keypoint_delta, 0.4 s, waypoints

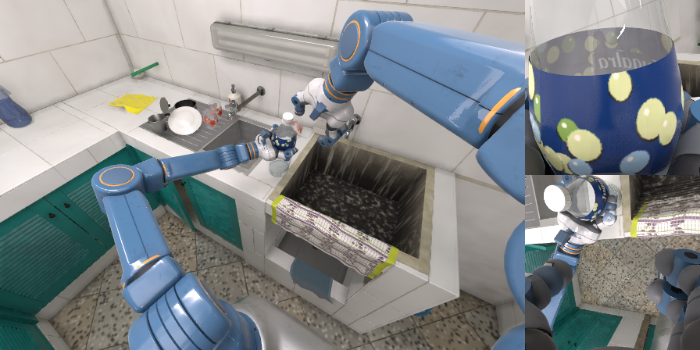R 122 275 431, -13 88 46, 70 41 -58, 63, tips 0 -44 114, 15 42 115, -15 42 115. L 86 459 593, 94 -4 35, 35 25 -90, 63, tips 0 43 115, 15 -43 117, -16 -42 117. Camera 1580, 0 73 68, 100 0 0

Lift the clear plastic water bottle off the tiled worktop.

R478508519531514494504501482t500505498i500495498m500495498 L512488450495507477526495450t500484497i500514498m500513498
